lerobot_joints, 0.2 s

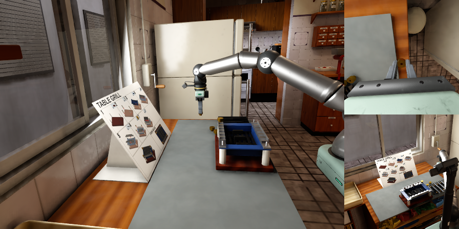R joints 33 56 2 47 -2 77 -31, 631 -368 58, 0 0 -100, 0 -100 0, 22. Torso joints 480. Base. Camera 568 865 410, 17 -94 -29, -98 -17 -5
{"j1.pos": 32.8, "j2.pos": 56.4, "j3.pos": 2.3, "j4.pos": 47.1, "j5.pos": -2.1, "j6.pos": 76.5, "j7.pos": -31.3, "grip.pos": 20, "t1.pos": 479.9, "forward.pos": 0.0, "left.pos": 0.0, "turn_left.pos": 0.0}

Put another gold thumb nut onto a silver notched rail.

{"j1.pos": 32.8, "j2.pos": 56.2, "j3.pos": 2.3, "j4.pos": 46.0, "j5.pos": -2.1, "j6.pos": 78.0, "j7.pos": -31.3, "grip.pos": 11, "t1.pos": 479.8, "forward.pos": -0.2, "left.pos": 0.0, "turn_left.pos": 0.0}
